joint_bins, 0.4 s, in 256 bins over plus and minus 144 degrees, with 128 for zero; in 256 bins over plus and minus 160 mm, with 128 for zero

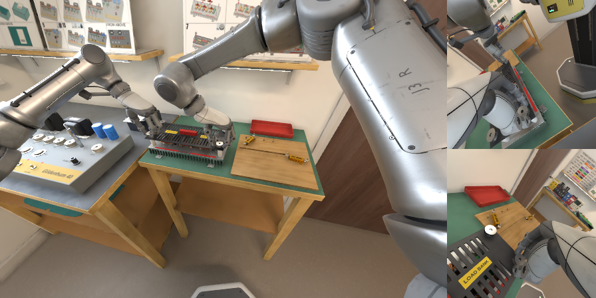R joints 124 26 -113 81 -62 99 -24, 548 -24 96, 0 0 -100, -6 -100 0, 19, tips 16 34 134, 26 69 135, 7 69 135, -11 44 70. L joints 71 58 -41 87 120 -96 -59, 633 239 97, 0 -1 -100, 34 94 -1, 18, tips 16 -34 134, 26 -68 135, 6 -69 135, -11 -44 69. Torso joints 564. Base. Head -5 41. Camera 141 -5 421, 75 -6 -65, -8 -100 0

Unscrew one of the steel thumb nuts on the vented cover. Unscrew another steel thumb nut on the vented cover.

131 134 132 142 112 117 107 8 128 131 127 127 126 128 128 127 128 128 128 125 124 137 126 145 114 150 165 6 128 126 127 128 129 128 128 129 128 128 128 126 127 128 128 128 128 128
